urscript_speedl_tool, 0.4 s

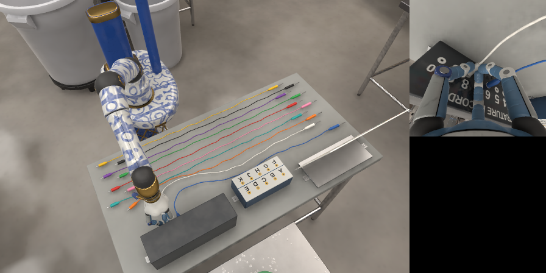R -189 1070 352, 14 96 -24, 82 3 57, 5, tips 0 -15 145, 7 5 144, -5 6 144. Base. Camera 2007, -3 83 56, 100 4 0

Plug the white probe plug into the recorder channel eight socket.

speedl(in_tool([0.005, 0.001, 0.002, 0.00, 0.00, 0.00]), a=5)
rq_move(246)
set_thumb([-0.003, -0.080, 0.055])
set_index([0.043, 0.060, 0.048])
set_middle([-0.032, 0.064, 0.045])
set_base([0.000, 0.000, 0.000])
